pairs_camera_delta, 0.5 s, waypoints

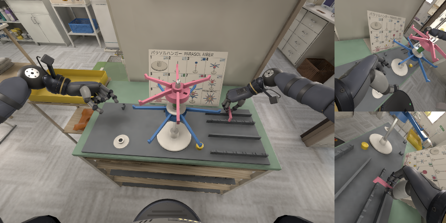R 315 -7 696, 0 63 78, -100 -6 5, 3, tips 15 37 124, 23 56 125, 6 55 125, -10 41 58, -21 40 53. L -219 -24 509, 68 73 11, -45 53 -72, 39, tips 15 -10 124, 15 -84 125, 7 -43 74, -10 -40 66, -22 -39 59. Base. Head 0 51. Camera 629, 0 -63 -78

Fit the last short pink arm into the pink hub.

R: position x=-13 y=-20 z=-39 rotation rx=-0.1 ry=+6.6 rz=+8.2 grip=-3 thumb thumb_x=+2 thumb_y=+14 thumb_z=-4 index index_x=-1 index_y=-6 index_z=-2 middle middle_x=+0 middle_y=-7 middle_z=-4 ring ring_x=-1 ring_y=+1 ring_z=-2 little little_x=+0 little_y=+2 little_z=-2 | L: position x=+0 y=+0 z=+0 grip=+1 thumb thumb_x=+0 thumb_y=-1 thumb_z=+0 index index_x=+0 index_y=+0 index_z=+0 middle middle_x=+0 middle_y=-1 middle_z=+0 ring ring_x=-1 ring_y=+0 ring_z=+0 little little_x=+0 little_y=+0 little_z=+0 | base forward=+0 left=+0 turn_left=+0.0
